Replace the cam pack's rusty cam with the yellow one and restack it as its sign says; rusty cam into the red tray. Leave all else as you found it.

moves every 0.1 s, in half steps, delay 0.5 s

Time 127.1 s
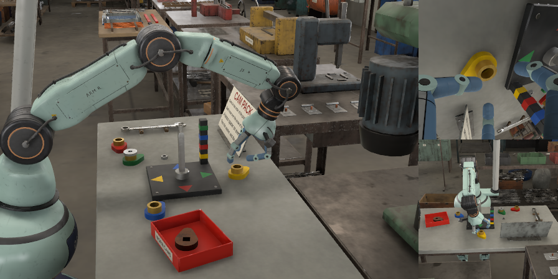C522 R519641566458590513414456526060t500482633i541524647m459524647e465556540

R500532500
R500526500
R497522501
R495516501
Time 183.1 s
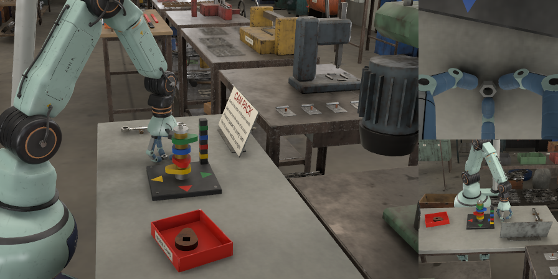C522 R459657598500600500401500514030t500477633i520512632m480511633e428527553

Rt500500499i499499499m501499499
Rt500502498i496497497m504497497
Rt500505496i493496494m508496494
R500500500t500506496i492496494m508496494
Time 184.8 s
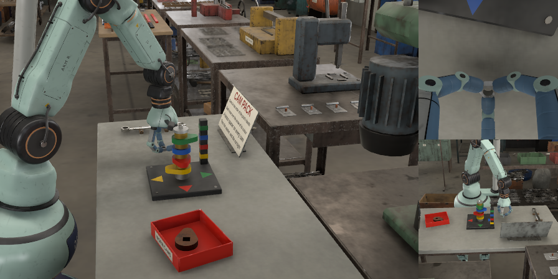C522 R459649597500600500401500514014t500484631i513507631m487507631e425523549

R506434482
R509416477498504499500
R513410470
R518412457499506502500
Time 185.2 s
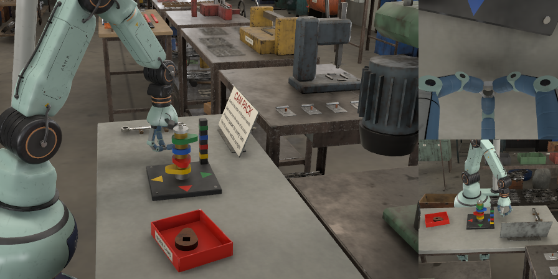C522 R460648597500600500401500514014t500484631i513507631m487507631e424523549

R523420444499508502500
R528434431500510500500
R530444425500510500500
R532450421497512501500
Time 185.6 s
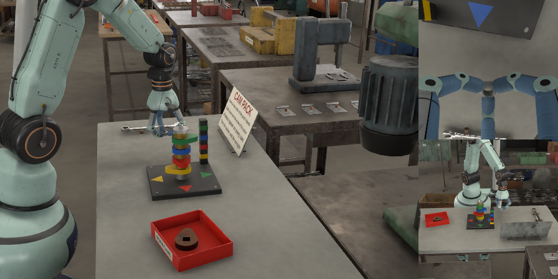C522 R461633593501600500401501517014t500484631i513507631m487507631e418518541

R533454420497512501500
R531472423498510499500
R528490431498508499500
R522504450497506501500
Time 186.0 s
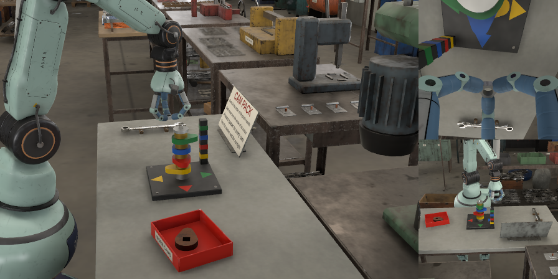C522 R466617580500600501403500523014t500484631i513507631m487507631e410514530

R513508470498504499500
R505506487498502499500
hold
hold
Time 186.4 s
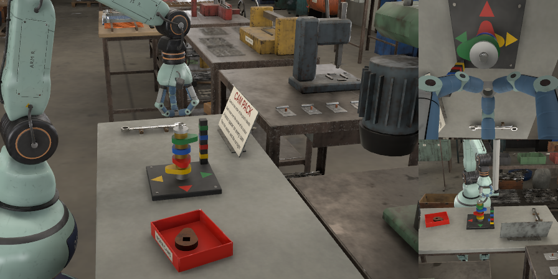C522 R473609564500600501405500530014t500484631i513507631m487507631e403512525

hold
R502512501
R501522503
R501522503
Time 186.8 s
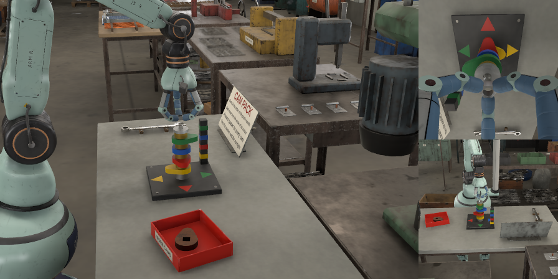C522 R475610558500600500406500533014t500484631i513507631m487507631e403512525

R500518500
R500514500
R500512500
R500508500
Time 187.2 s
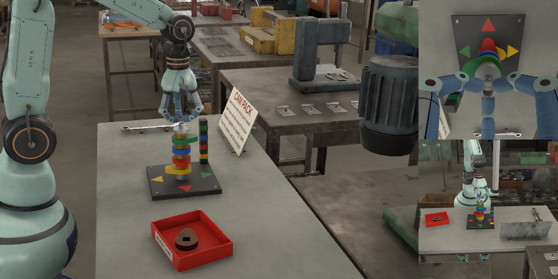C522 R475611558500600500406500533014t500484631i513507631m487507631e404512525

hold
hold
R502502501500548500500
R502502501500598500500
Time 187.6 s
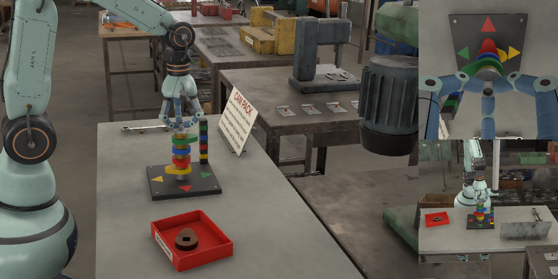C522 R475615558500600500406500533014t500484631i513507631m487507631e405513526

R500504500503616499500
R500504500503618499500
R499502502500620500500
R499502502500620500500
R500502500502620501500
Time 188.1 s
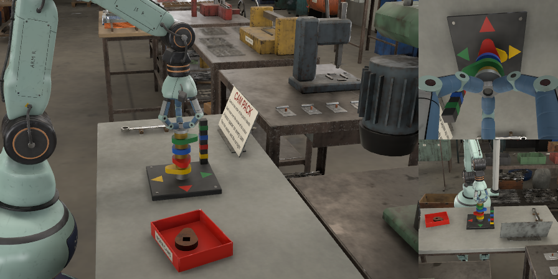C522 R475615558500600500411500545014t500485631i513507631m487507631e406513526

R500502500502618501500
R499502502500620500500
R499502502500618500500
R499502502503616499500
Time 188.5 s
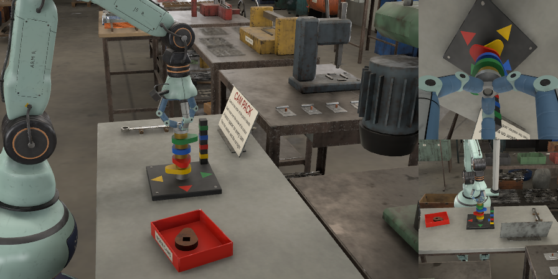C522 R475615558500600500476500597014t500484631i513507631m487507631e406513526

R499502502503618499500
R499502502500620500500
R499502502500618500500
R499502502500616500500t500504498i492497495m507495495
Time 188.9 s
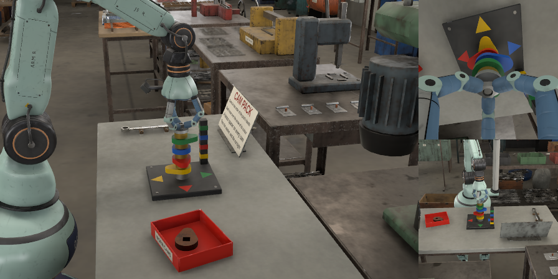C522 R476615558500600500561500580014t500484631i513507631m487507631e406513526

R499502502503616499500
R499502502503616499500
R499502502500620500500
R499502502500620500500
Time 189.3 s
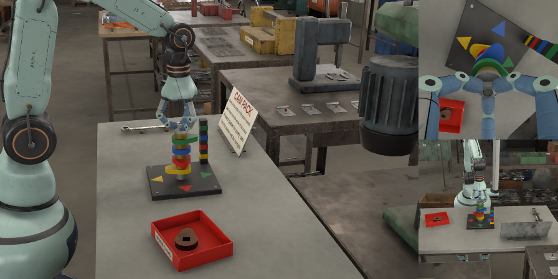C522 R476616558500600500600500504014t500485631i513507631m487507631e406513526

R499502502500620500500
R499502502501618498500
R499502502501616498500
R499502502500618500500
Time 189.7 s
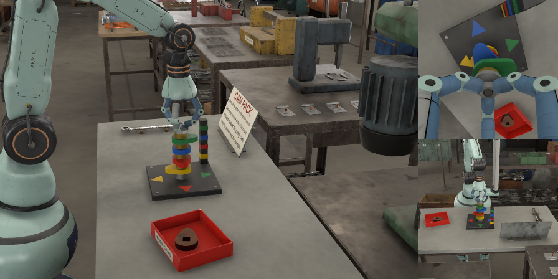C522 R476616558500600500568500427014t500485631i513508631m487507631e406513526

R501502503502610501500
R501502503500570500500
hold
R499502502500504500500
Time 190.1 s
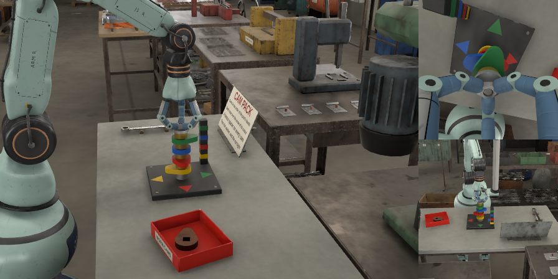C522 R476616558500600500487500401014t500485631i513508631m487507631e406513526

hold
R501502503500498500500t500503499i494497496m505496497
R501502503500496500500t500501500i498499499m502499499
R501502503500494500500t500499500i501500500m499500500
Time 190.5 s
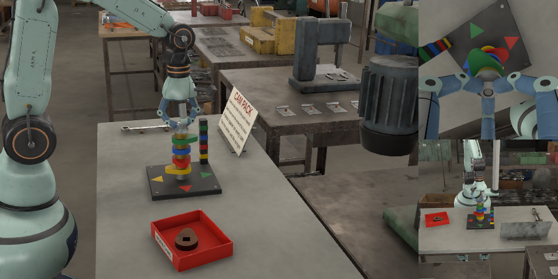C522 R475616558500600500424500435014t500485631i513508631m487507631e406513526

Rt500497500i502501500m497501500
R499502502500490500500t500495500i503502500m496502500
R500502500500454500500t500496500
R500500500498414499500t500498500i502501500
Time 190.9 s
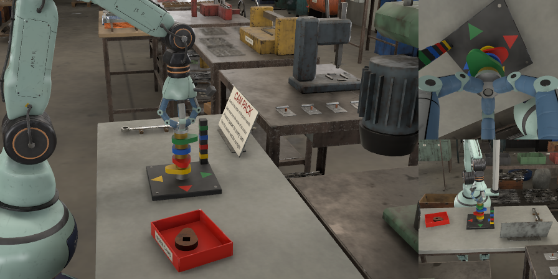C522 R475616558500600500422500437014t500485631i513508631m487507631e406513526

R500498500498396499500
R500498500499388502500t500499501m499501501
R500500500499388502500
R500500500500386500500i501500501m499501501
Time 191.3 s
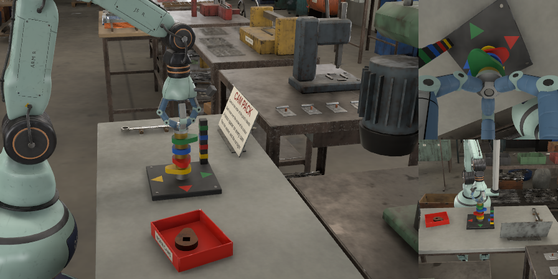C522 R475616558500600500425500434020t500482631i515509631m485508631e406513526

R500500500500386500500i501501501
R500500500500388500500t500499500m499501500
R500500500500388500500
R500498500498388499500i501500500m499500500
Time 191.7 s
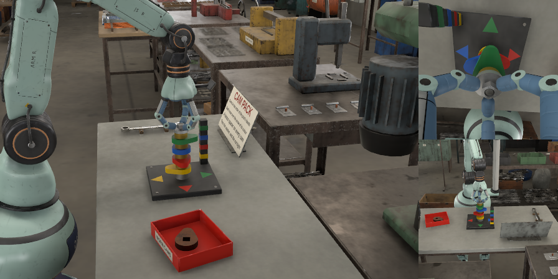C522 R475616558500600500497500400025t500479632i517510631m483510632e406513526

R500498500498386499500
R500500500499390502500
R501500498499390502500
R500500500500388500500
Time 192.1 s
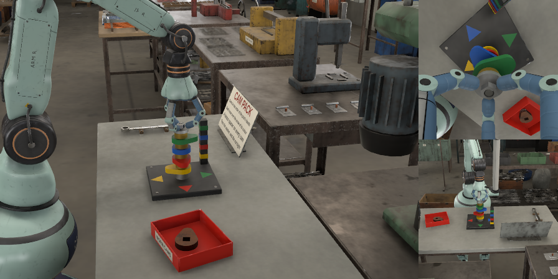C522 R475616558500600500565500424026t500479632i518511632m482511632e406513526

R500500500500388500500
R500498500498386499500
R500498500498388499500
R500500500499388502500
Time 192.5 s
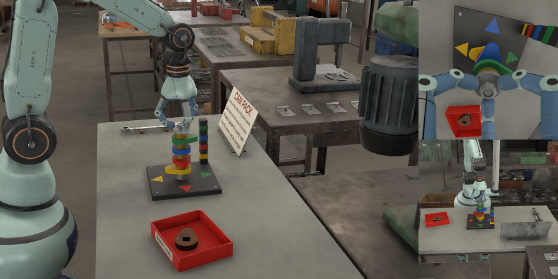C522 R475616558500600500600500498028t500478632i519511632m481511632e406513526

R500500500499390502500
R502500501500394500500
R500500500500434500500
hold
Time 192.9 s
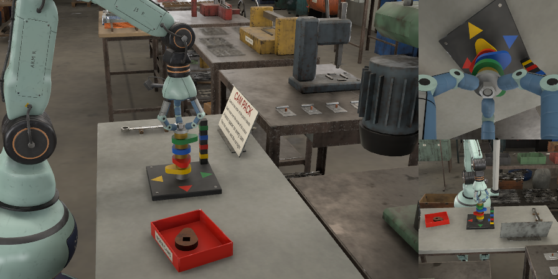C522 R475615558500600500569500573028t500478632i519511632m481511632e406513526

R500500500498496499500
hold
hold
Rt500505500i496498500m504498500
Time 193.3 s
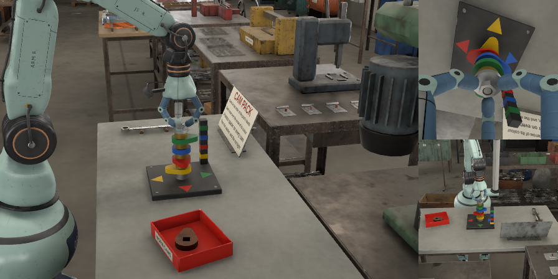C522 R476615558500600500494500600028t500478632i519511632m481511632e406513526

hold
hold
Rt500503500i496498500m504498500
Rt500498500i496498500m504498500
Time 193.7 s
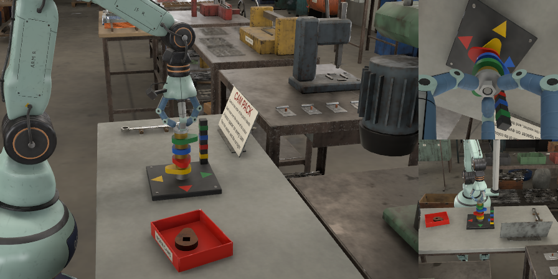C522 R475615558500600500483500599028t500478632i519511632m481511632e406513526

Rt500498500i496498500
Rt500500499i499499499m501500499
Rt500504498i496498497m504498497
Rt500507497i493496495m507496495
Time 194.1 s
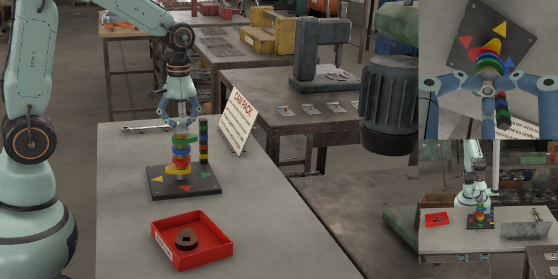C522 R475615558500600500483500599020t500482632i516509632m484509632e406513526

Rt500507497i492495494m508495494
R500500500500508500500
R500500500502546501500
R500498500502588501500
R500498500500610500500i492496495
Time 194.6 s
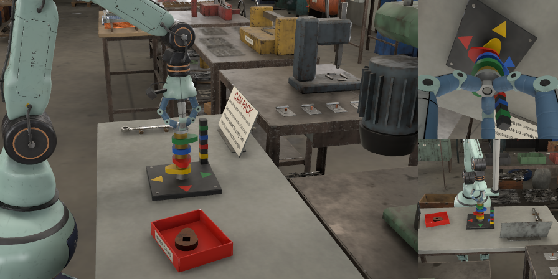C522 R475615558500600500483500599017t500482632i513508632m487508632e406513526

R500500500501612498500
R500500500501612498500
R498498499500612500500
R499500502502612501500
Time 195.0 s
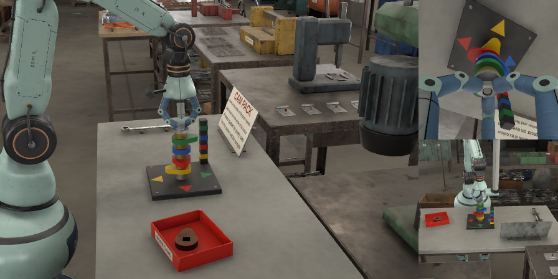C522 R475615558500600500497500600014t500484631i513507632m487507631e406513526

R499500502503614499500
R497498501501612498500
R499500502500614500500
R499500502500612500500
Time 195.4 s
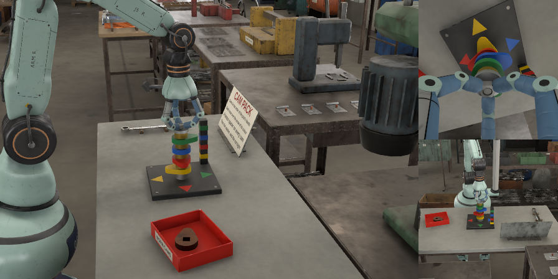C522 R476616558500600500572500570014t500484631i513507632m487507632e406513526

R499498502500612500500
R499500502501614498500
R499500502501612498500
R499498502501612498500
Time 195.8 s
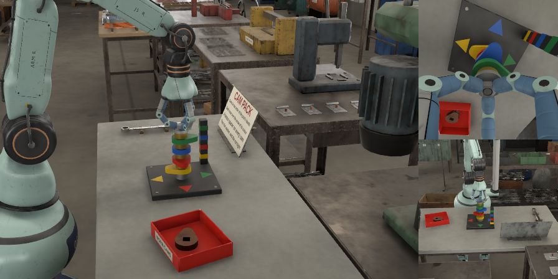C522 R476616558500600500600500494014t500484631i512508632m487508632e406513526

R499500502502610501500
R499500502502612501500m508496495
R499500502500612500500
R499500502500612500500
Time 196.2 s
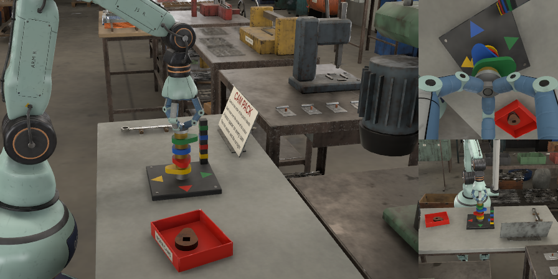C522 R476616558500600500562500421014t500485631i512508632m487508632e406513526

R501500503501606498500
R501500503500566500500
R501498503500524500500
R501500503498504499500
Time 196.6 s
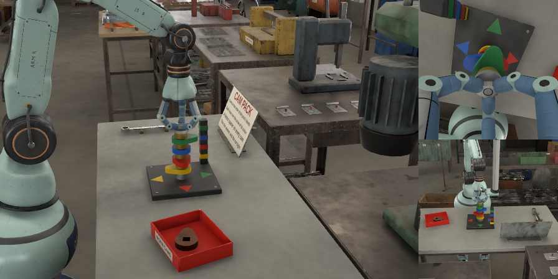C522 R475616558499600500483500401014t500485631i513508632m487508632e406513526

hold
hold
R502498501500496500500t500503498i493497496m505496497
Rt500501500i497499499m502499499
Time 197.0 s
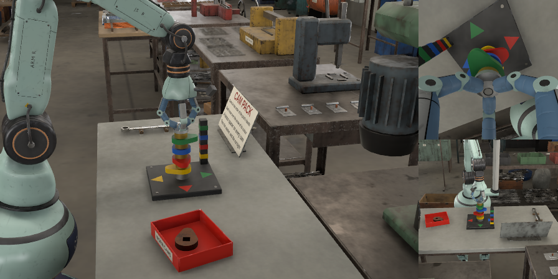C522 R475616558500600500424500435014t500485631i513508632m488508632e406513526

R501500503500496500500t500499500i501500500m499501500
R499500502500490500500t500497500i503501500m497502500
R500500500500454500500t500495500i504502500m496502500
R500500500500416500500
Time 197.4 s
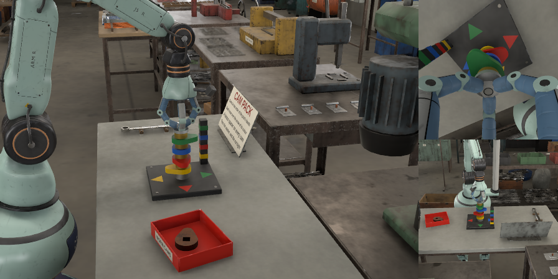C522 R475616558500600500422500437014t500485631i513508632m488509632e406513526

R500500500500394500500m498501500
R500500500500390500500i502501500m498500500
R500500500499390502500t500499500m498500500
R500500500497388501500t500499501
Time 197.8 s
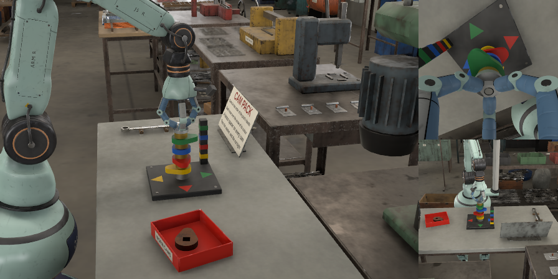C522 R475616558500600500425500434018t500483632i515509633m487510632e406513526

R500500500498388499500
R500500500500388500500
R500500500500386500500m499500500
R500500500500386500500
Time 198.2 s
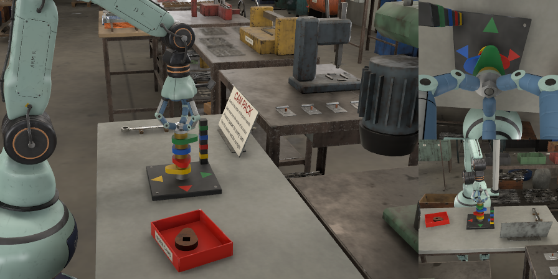C522 R475616558500600500488500401025t500479632i518511633m483511632e406513526

R500500500499388502500
R500500500499388502500
R500500500500388500500
R500500500500388500500
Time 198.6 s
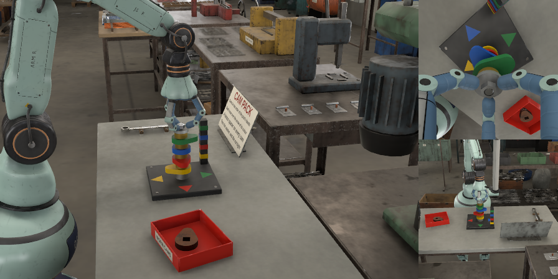C522 R475616558500600500565500424027t500478633i519511633m482511632e406513526

R500500500498386499500
R500500500498386499500
R500500500499388502500
R500500500499390502500
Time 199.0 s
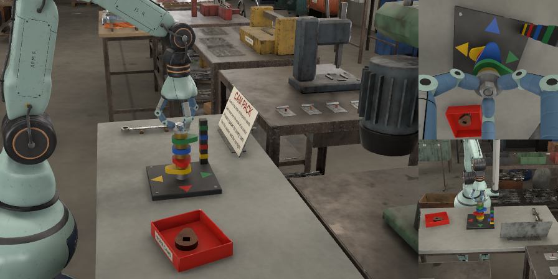C522 R475616558500600500600500498028t500478633i519511633m481511632e406513526

R500500500498388499500
R500500500498396499500
R500500500500434500500
R500500500500476500500
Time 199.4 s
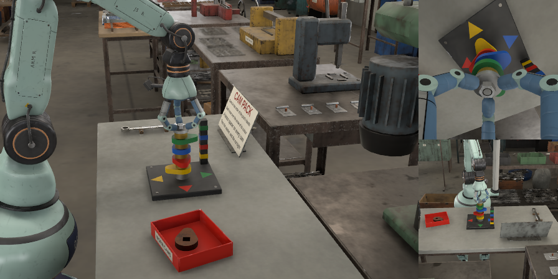C522 R475616558500600500568500573028t500478633i519511633m481511632e405513526

R500500500500496500500
hold
Rt500505500i495497500m504498500
hold
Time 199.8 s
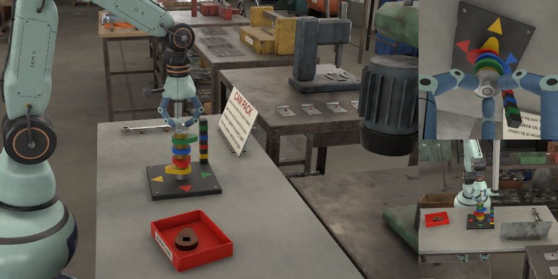C522 R475616558500600500494500600028t500478633i519511633m481511632e406513526

Rt500505500
Rt500504500i495497500m504497501
Rt500499500i495497500m504497501
Ri499499499m504497500
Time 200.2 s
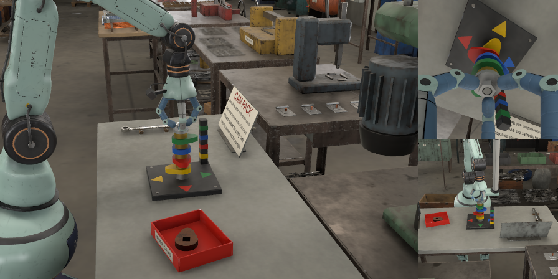C522 R475616558500600500483500599028t500478633i519511633m481511632e406513526

Rt500502498i498498498m502499498
Rt500506497i495497496m505498496
Rt500507497i493496495m506497495
hold
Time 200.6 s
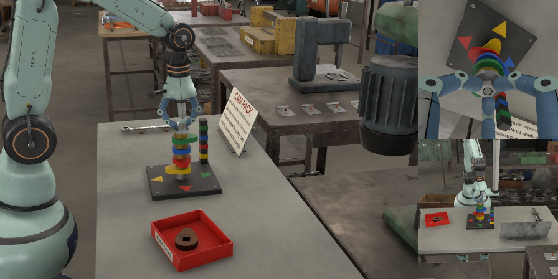C522 R475616558500600500484500599017t500483633i513508633m486508633e406513526

R500500500500508500500
R500500500500546500500
R500500500500588500500i493496496
R500500500500608500500
R500500500503612499500t500505497i492495495m506495495
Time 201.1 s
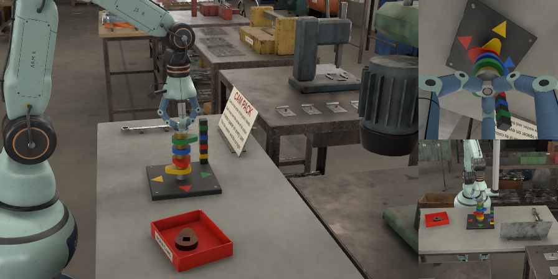C522 R475616558500600500484500599015t500484632i513507633m487508632e406513526

R500500500503614499500t500506497i491495494m507495495
R500500500500612500500t500506496m508495494
R500500500500612500500
R499500502500612500500
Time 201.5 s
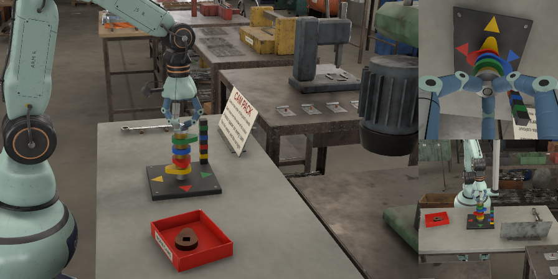C522 R475616558500600500527500596015t500484632i513507633m487508632e406513526

R499500502503612499500
R499500502503610499500
R497500501500612500500
R499500502500614500500
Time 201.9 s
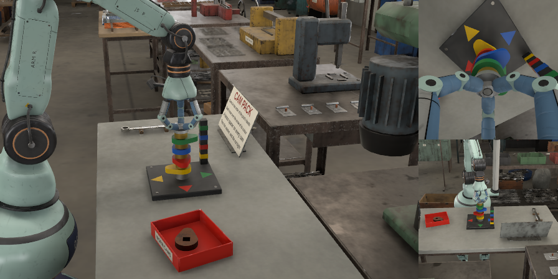C522 R476616558500600500590500545014t500484632i512507633m487507632e406513526

R499500502500612500500
R499498502501614498500
R499500502501612498500
R499500502500614500500
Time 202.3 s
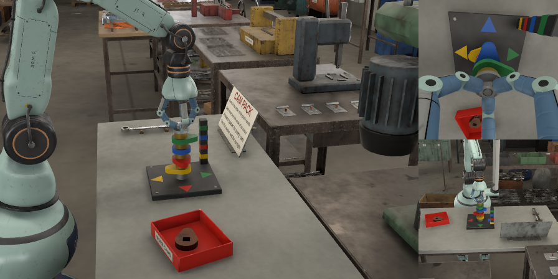C522 R476616558500600500593500463014t500485632i512508632m487508632e406513526

R499498502502610501500
R499500502501612498500
R499500502501612498500
R501498503500604500500
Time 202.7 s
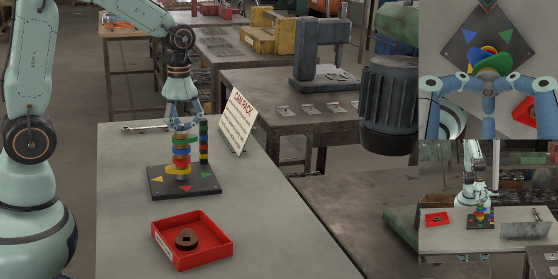C522 R476616558500600500534500406014t500485632i512508633m487508632e406513526

R501498503500566500500
R501500503500524500500
hold
hold
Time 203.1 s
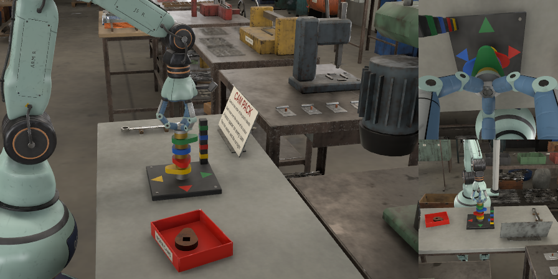C522 R475616558500600500454500411014t500485632i513507633m487508632e406513526

Rt500503499i495497497m504497497
R501498503500496500500t500499500i499500500m501500500
Rt500498500i502501500m498501500
R501500503500490500500t500496500i503502500m496502500
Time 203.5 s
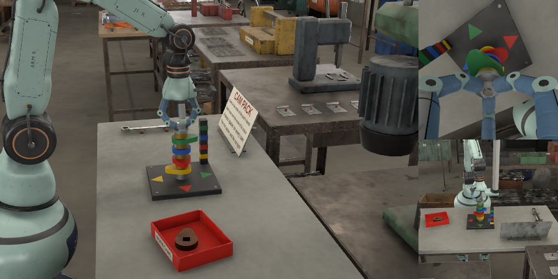C522 R475616558500600500423500437014t500485632i513507633m487508632e406513526

R499500502500452500500t500494500i506503500m495502500
R500500500500410500500t500496500i506503499m495502500
R500500500500390500500i504502499m497501500
R500500500500384500500
R500500500498384499500i500499500
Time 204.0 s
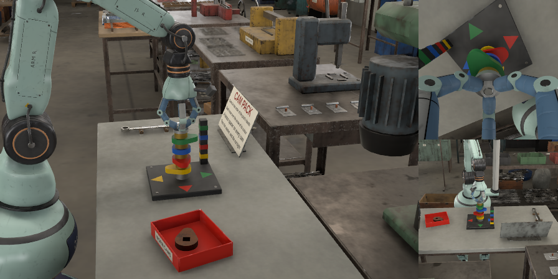C522 R475616558500600500424500435018t500483632i514509633m486509633e406513526

R500500500498382499500
R500500500499382502500
R500500500499384502500i499500500
R500500500500384500500
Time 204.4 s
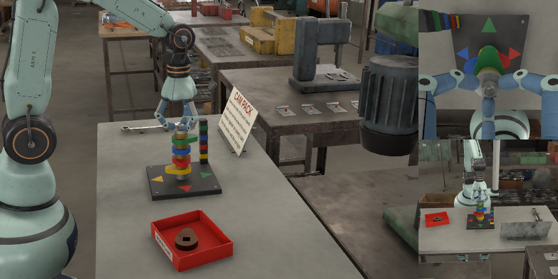C522 R475616558500600500479500402028t500478632i520512632m481511632e406513526

R500500500500382500500
R501500498498384499500
R500500500498382499500
R500500500499384502500
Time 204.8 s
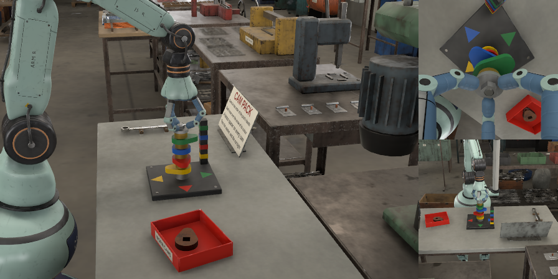C522 R475616558500600500562500421028t500478632i520511632m481511632e406513526

R500500500499382502500
R500500500500382500500
R500500500498384499500
R500500500498384499500
